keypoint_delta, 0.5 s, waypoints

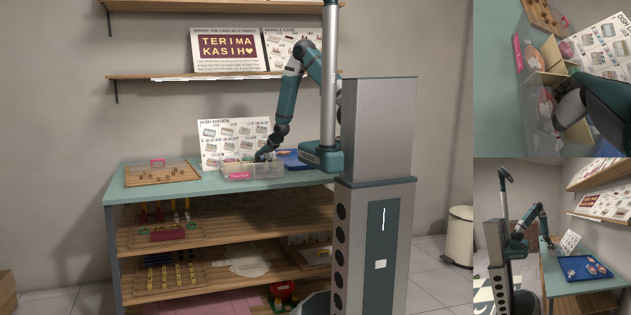R 123 431 1636, 8 100 2, -79 5 61, 39, tips 15 9 125, 15 84 126, 6 44 69. Base. Camera 466, -1 22 98, 100 3 0

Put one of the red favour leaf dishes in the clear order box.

R500504500489502509512500490t501503500i499498500m500500501 B500500500
